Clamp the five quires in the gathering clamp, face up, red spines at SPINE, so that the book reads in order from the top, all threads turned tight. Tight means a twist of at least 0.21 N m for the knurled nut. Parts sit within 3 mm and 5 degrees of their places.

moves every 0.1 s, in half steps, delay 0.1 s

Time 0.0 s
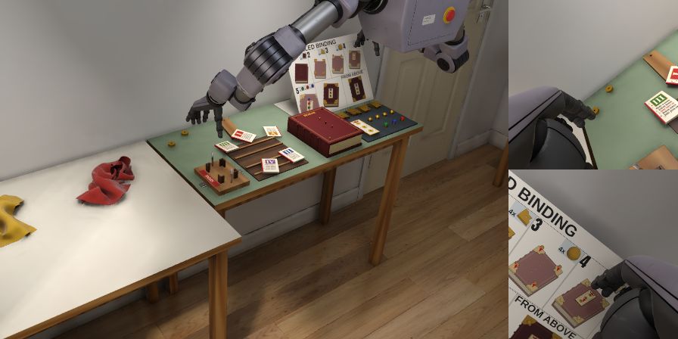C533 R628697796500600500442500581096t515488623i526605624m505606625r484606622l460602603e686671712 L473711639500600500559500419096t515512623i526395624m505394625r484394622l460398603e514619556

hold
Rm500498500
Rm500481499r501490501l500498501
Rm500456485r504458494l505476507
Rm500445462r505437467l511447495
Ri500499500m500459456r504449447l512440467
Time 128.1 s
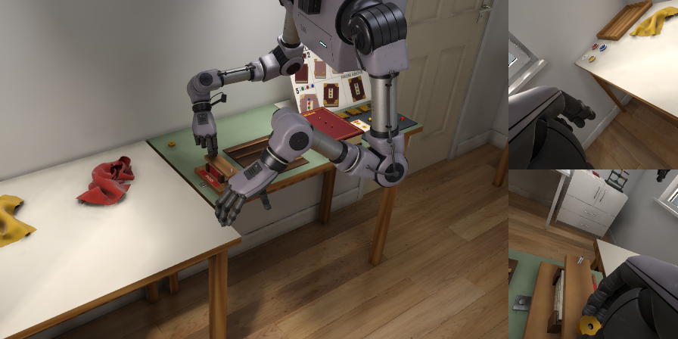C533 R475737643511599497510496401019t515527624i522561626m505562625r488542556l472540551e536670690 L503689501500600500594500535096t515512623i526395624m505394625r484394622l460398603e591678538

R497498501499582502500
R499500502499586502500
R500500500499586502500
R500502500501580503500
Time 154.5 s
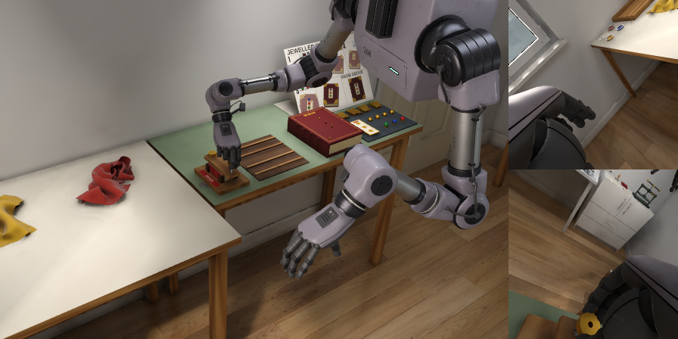C533 R492733619500600500535500406019t515528624i522563625m505561625r488543556l472540551e556666657 L540689463500600500594500535096t515512623i526395624m505394625r484394622l460398603e628678499

R497500501
hold
hold
hold
R500506500
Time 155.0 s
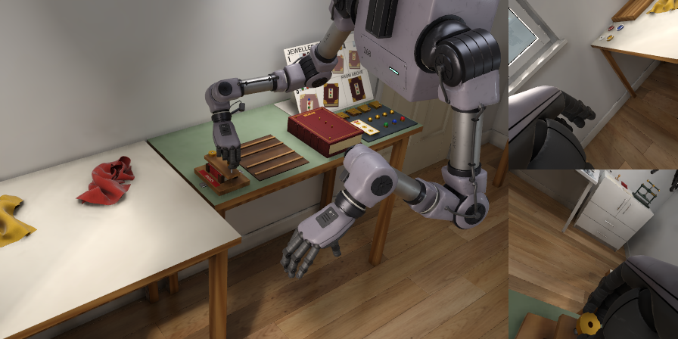C533 R492733619500600500535500406019t515528624i522563625m505561625r488543556l472540551e556666657 L540689463500600500594500535096t515512623i526395624m505394625r484394622l460398603e628678499

R501512498
R502514497
R501514498
R500516500
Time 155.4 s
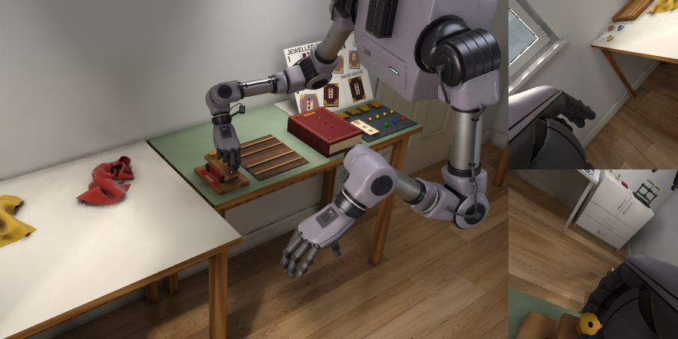C533 R492735618500600500535500406019t515528624i522563625m505561625r488543556l472540551e556667655 L540689463500600500594500535096t515512623i526395624m505394625r484394622l460398603e628678499

R500514500500502500500
R500508500502514501500
R500502500502530501500t503521493
R500500500500548500500
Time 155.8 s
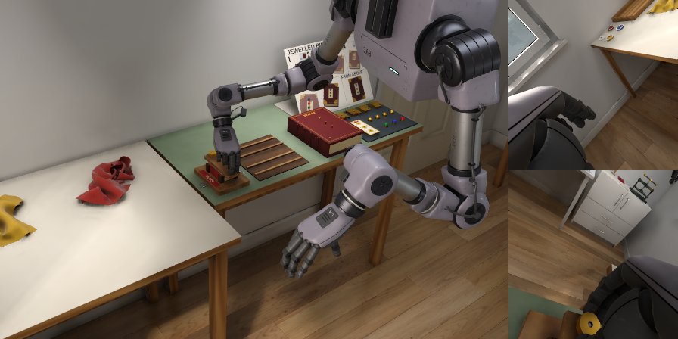C533 R492737618500600500526500403019t515528624i522563625m505561625r488543556l472540551e558667655 L540689463500600500594500535096t515512623i526395624m505394625r484394622l460398603e628678499

R498498499500562500500
R498498499500574500500
R498498499499584502500
R498498499499584502500
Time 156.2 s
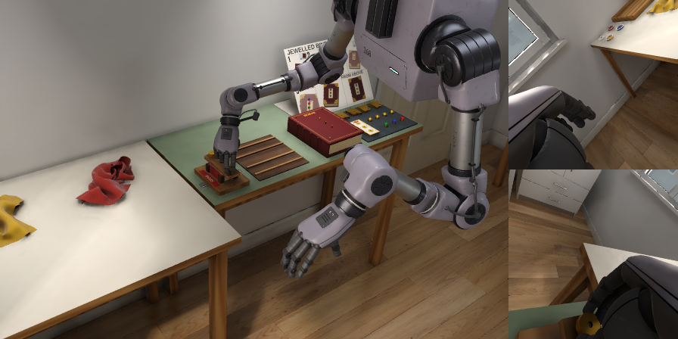C533 R492737618501600501481501402019t515528624i522563625m505561625r488543556l472540551e566664661 L540690463500600500594500535096t515512623i526395624m505394625r484394622l460398603e628678499

R498498499501584503500
R500500500501578503500
R500502500499568502500
R500502500499542502500
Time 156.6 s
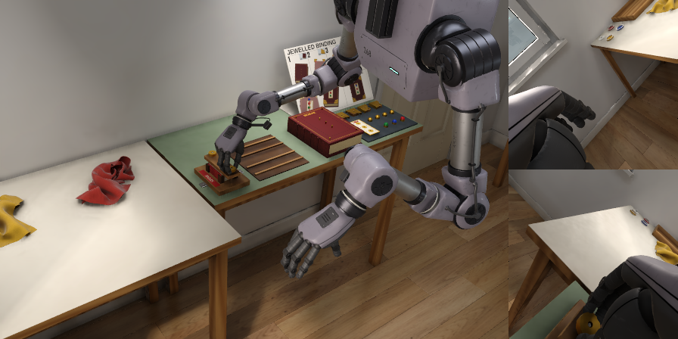C533 R492737619500600500430500428019t515528624i522563625m505561625r488543556l472540551e580665660 L540689463500600500594500535096t515512623i526395624m505394625r484394622l460398603e628678499

hold
hold
Rt502515496i499491498m500494498
Rt502511497i500494498m500496498
Rt500504499i500498499m500498499
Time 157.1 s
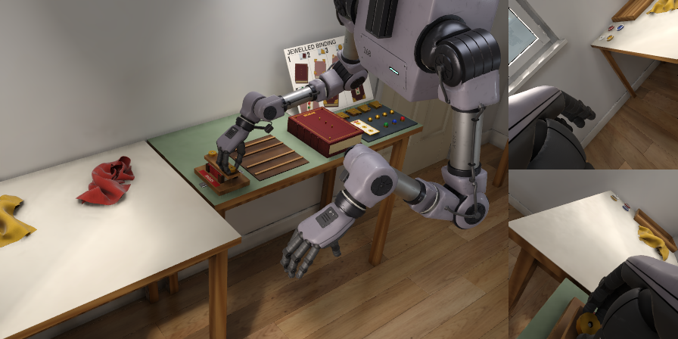C533 R492737618499600500422499438021t515527624i522564625m505562625r488543556l472540551e585667657 L540689463500600500594500535096t515512623i526395624m505394625r484394622l460398603e628678499

Rt499500500i500500499m500500499
Rt500499500i500501500m500501500
hold
Ri500501500m500501500
Rt500498500i500503500m500503500
Rt500494500i501507500m500509500r500499503l500499502
Rt500490500i501509500m500512500r500497506l500498505
Ri501509500m500510500r500497507l501498506
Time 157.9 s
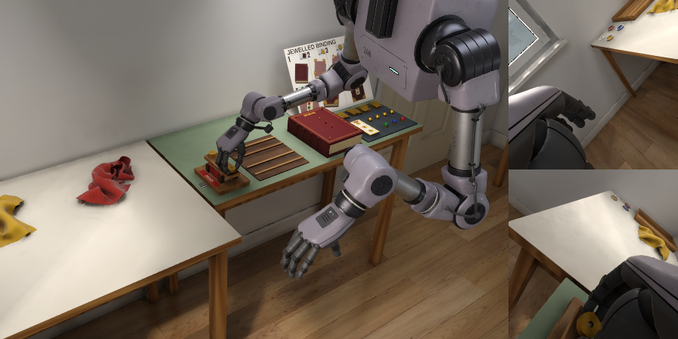C533 R492737619499600500422499438028t515524624i522568625m505566625r488543556l472540551e585667656 L540689463500600500594500535096t515512623i526395624m505394625r484394622l460398603e628678499

Rt500496500r500498506l500499505
Rr500500504l500500504
Rr500500503l500500502
R499502502501500498500
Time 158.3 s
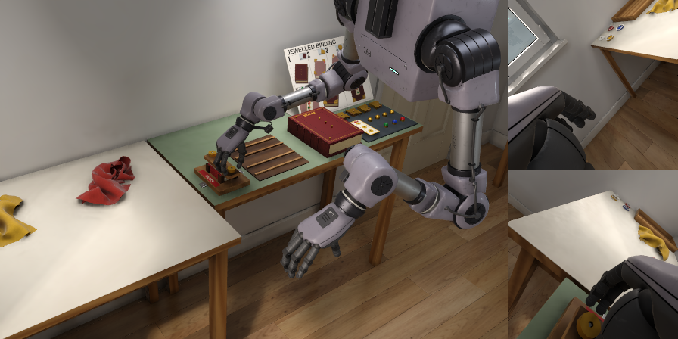C533 R492738619499600500422499438045t515516624i523577625m505576625r489540564l473538558e585667656 L540689463500600500594500535096t515512623i526395624m505394625r484394622l460398603e628678499

hold
R500502500
hold
hold
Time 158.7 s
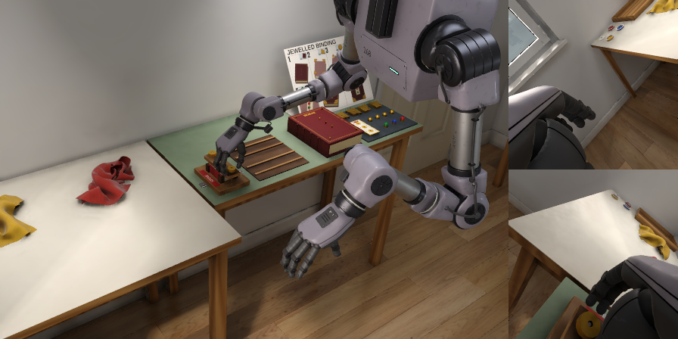C533 R492738619500600500422500438045t515517624i523577625m505576625r489540566l473538559e584667656 L540689463500600500594500535096t515512623i526395624m505394625r484394622l460398603e628678499

hold
R495498482496500507500
R488496463491500511500
R485498458
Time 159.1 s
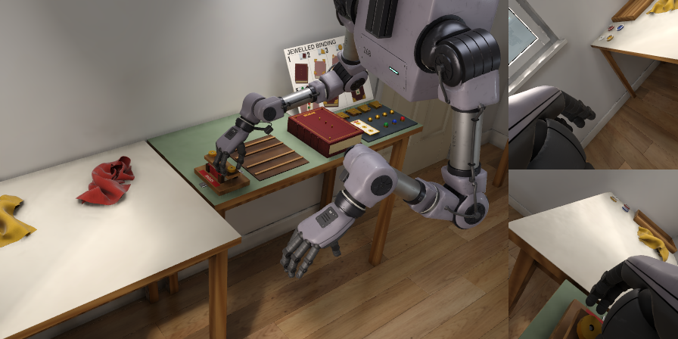C533 R491738616497600498422497438045t515517624i523577625m505576625r489540566l473538559e585667655 L540690463500600500594500535096t515512623i526395624m505394625r484394622l460398603e628678499

R484500470498500503500
R477498480t500504500
R472498488t500507500
R468498501t499509500
